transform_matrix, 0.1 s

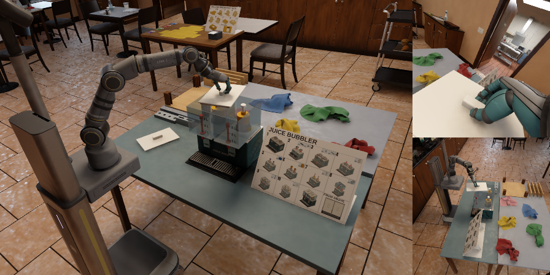R 487 -372 438, 32 8 -94, 25 -97 0, 14, tips 13 25 105, 18 51 106, 3 52 105. Base. Camera -495 -1079 1005, 64 54 -55, 61 -79 -7
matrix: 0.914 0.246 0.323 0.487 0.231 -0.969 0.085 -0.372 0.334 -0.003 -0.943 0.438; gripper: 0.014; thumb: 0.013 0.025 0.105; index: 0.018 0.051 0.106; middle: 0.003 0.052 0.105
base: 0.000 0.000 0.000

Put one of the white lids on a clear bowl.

matrix: 0.936 0.096 0.337 0.521 0.092 -0.995 0.029 -0.397 0.339 0.004 -0.941 0.407; gripper: 0.001; thumb: 0.015 0.037 0.101; index: 0.018 0.043 0.103; middle: 0.003 0.049 0.104
